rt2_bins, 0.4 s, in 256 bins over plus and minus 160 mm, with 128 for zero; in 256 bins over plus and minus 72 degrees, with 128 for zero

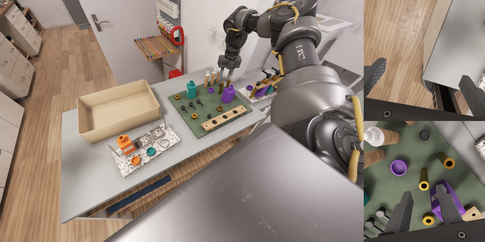R 532 -631 139, 0 0 -100, -58 -81 0, 36. L 523 357 268, 0 0 -100, 0 -100 0, 110. Base. Head -34 53. Camera 112 -42 604, 50 -34 -80, -56 -83 0

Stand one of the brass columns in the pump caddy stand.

0 128 128 97 128 128 128 172 128 128 128 128 128 128 0 128 128 128 128 128
